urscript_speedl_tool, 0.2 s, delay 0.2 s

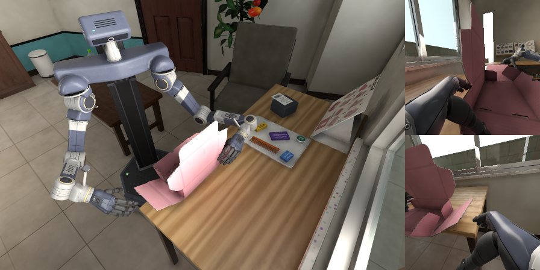R -335 792 442, 54 70 47, 73 -11 -68, 96, tips 15 -12 123, 21 106 124, 4 106 125, -12 107 121, -28 105 102. L 73 801 672, -69 67 -29, 9 47 88, 96, tips 20 14 122, 21 -98 126, 4 -106 125, -13 -107 121, -28 -104 102. Base. Camera 1621, -2 70 71, 100 2 0

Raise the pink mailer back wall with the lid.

speedl(in_tool([0.079, -0.008, 0.088, -0.43, 0.12, -0.06]), a=5) # right
rq_move(0) # right
set_thumb([0.000, 0.000, 0.000]) # right
set_index([0.000, 0.000, 0.000]) # right
set_middle([0.000, 0.000, 0.000]) # right
set_ring([0.000, 0.000, 0.000]) # right
set_little([0.000, 0.000, 0.000]) # right
speedl(in_tool([-0.004, 0.005, 0.004, 0.00, 0.00, 0.00]), a=5) # left
rq_move(0) # left
set_thumb([0.003, -0.007, 0.000]) # left
set_index([-0.004, -0.009, -0.006]) # left
set_middle([0.000, 0.000, 0.000]) # left
set_ring([0.000, 0.000, 0.000]) # left
set_little([0.000, 0.000, 0.000]) # left
set_base([0.000, 0.000, 0.00])
